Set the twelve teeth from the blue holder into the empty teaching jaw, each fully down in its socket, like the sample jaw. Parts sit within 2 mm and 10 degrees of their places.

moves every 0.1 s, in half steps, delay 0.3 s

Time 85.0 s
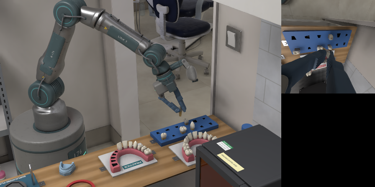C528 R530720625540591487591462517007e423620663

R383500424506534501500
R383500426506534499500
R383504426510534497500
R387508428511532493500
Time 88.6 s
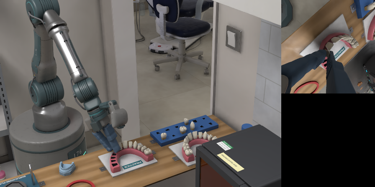C528 R467736584538590478578456456007e400615656

hold
R500500502500500500500
hold
hold
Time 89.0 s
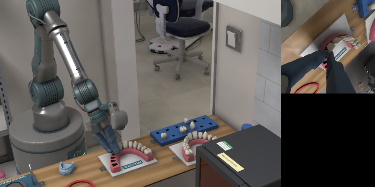C528 R467737584538590478578456456007e401615655

R500498504500500500515
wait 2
R500500502
R500492500
R500484500
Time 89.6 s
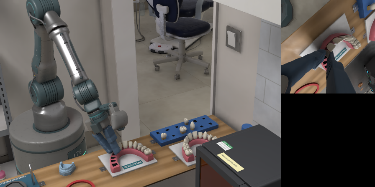C528 R467737584538590478579456456017e401615655

R500466502
R500446502
R502442504
R507460507500502502500
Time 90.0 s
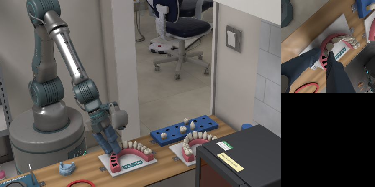C528 R468736584538590478578456456023e401615655

R524478515501506506500
R547492527501512508500
R571498539503516506500
R592498550506520501500
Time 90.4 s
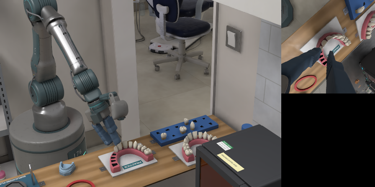C528 R468726584537590478578457455023e397614661

R603496557508522495500
R607498561511522489500
R609498560513520487500
R611498558515520486500
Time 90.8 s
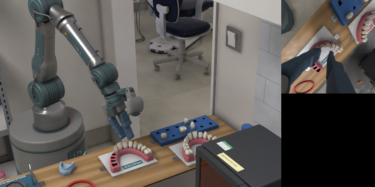C528 R483726592530592477575462446023e403615660

R611500558515522488500
R609504560515522494500
R607506561517522504500
R603508559516522514500
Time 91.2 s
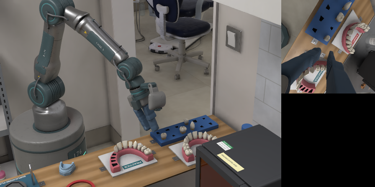C528 R507726604533592479562462432023e414617659

R588508553513522523500
R569506543509520529500
R545502529505514524500
R524500515502506514500
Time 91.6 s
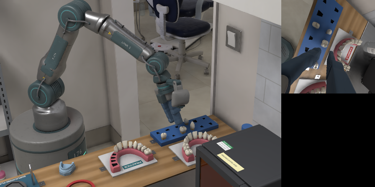C528 R530727617526595484550472418023e432625658

R507498505501502506500
hold
hold
hold
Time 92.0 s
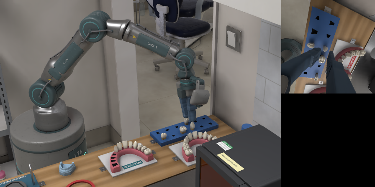C528 R542729624508599485545484412023e449636658

R498496500
hold
hold
hold
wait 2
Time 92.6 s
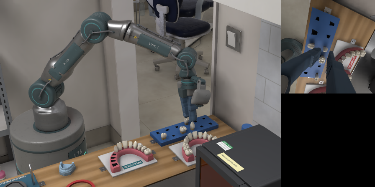C528 R542729624507599486545484412023e450637658

R498498498
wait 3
R498504498
R498512496
R499522494
R499526494
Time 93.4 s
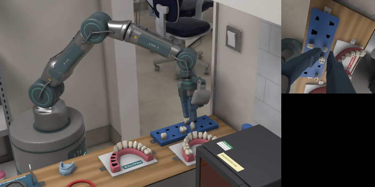C528 R542729624507599486545484412023e450637658

R500526496
R498524500
R496518502
R496512502
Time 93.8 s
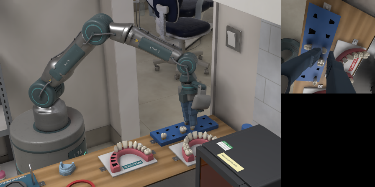C528 R543734622507599486545484412023e451638657

R496504502
R498502502
hold
R498498500
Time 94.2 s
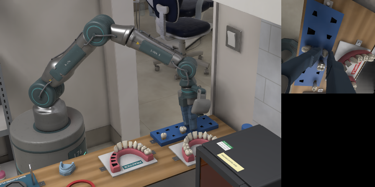C528 R542738623507599486545484412023e452639657

R496496500500500500478
hold
hold
hold
hold
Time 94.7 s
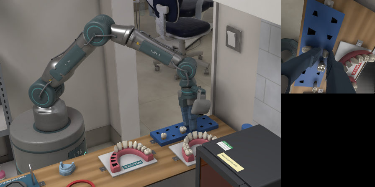C528 R542739623507599486545484412023e452639657

hold
hold
hold
R498488500
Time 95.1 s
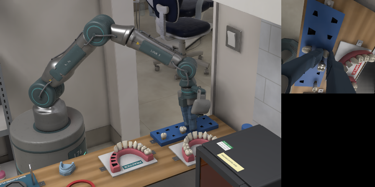C528 R542739623507599486545484412015e452639657

R498474500
R498446500
R496424500
R492422497502498498500
R487436491501496494500
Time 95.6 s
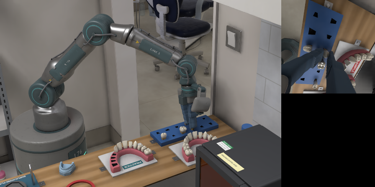C528 R542735623507599486545484412015e452639657

R470462481498490486500
R448482469495482476500
R423492454491474473500
R408494446487468473500
